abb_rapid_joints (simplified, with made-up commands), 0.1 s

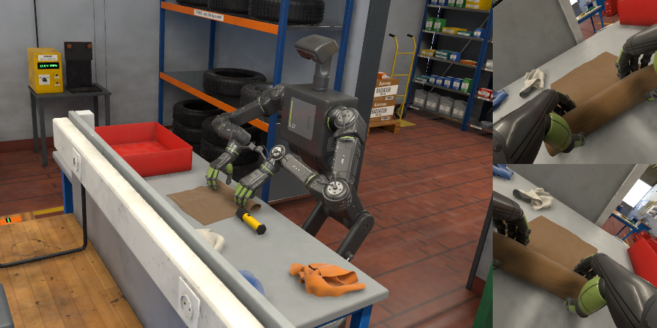R joints 44 42 -71 129 18 -78 77, 413 -76 873, 7 18 -98, 99 9 9, 42, tips 15 20 124, 21 76 125, 4 78 125, -13 77 122, -28 75 110. L joints 44 37 -73 131 13 -91 87, 395 71 873, 9 -17 -98, -99 -8 -7, 42, tips 15 -20 124, 21 -76 126, 4 -78 125, -12 -76 122, -28 -75 109. Torso joints 431. Base. Camera 1341 1493 1670, -52 -78 -36, -85 53 8
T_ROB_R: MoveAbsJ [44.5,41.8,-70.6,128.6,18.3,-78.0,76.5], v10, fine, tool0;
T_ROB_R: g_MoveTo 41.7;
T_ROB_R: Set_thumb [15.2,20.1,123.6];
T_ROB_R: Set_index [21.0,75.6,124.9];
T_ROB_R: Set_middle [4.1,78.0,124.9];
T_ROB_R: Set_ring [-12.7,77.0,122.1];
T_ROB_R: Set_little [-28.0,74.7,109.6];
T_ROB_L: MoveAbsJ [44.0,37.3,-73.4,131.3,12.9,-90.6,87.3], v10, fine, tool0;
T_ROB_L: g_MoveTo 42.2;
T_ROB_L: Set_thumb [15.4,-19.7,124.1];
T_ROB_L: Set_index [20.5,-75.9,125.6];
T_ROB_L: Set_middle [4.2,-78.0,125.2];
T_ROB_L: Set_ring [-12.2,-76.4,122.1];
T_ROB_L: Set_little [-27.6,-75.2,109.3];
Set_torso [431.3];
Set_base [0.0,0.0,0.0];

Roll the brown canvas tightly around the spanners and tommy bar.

T_ROB_R: MoveAbsJ [44.7,41.7,-70.4,128.1,20.0,-78.0,76.2], v20, fine, tool0;
T_ROB_R: g_MoveTo 24.4;
T_ROB_R: Set_thumb [15.7,29.5,122.6];
T_ROB_R: Set_index [21.0,70.1,124.4];
T_ROB_R: Set_middle [4.1,71.6,123.9];
T_ROB_R: Set_ring [-12.7,74.2,121.0];
T_ROB_R: Set_little [-27.5,72.9,109.7];
T_ROB_L: MoveAbsJ [44.2,37.2,-73.0,130.8,14.2,-90.5,87.1], v20, fine, tool0;
T_ROB_L: g_MoveTo 22.5;
T_ROB_L: Set_thumb [16.2,-35.5,120.9];
T_ROB_L: Set_index [20.5,-67.3,123.7];
T_ROB_L: Set_middle [4.0,-71.9,124.2];
T_ROB_L: Set_ring [-12.2,-70.9,121.6];
T_ROB_L: Set_little [-27.6,-72.7,109.3];
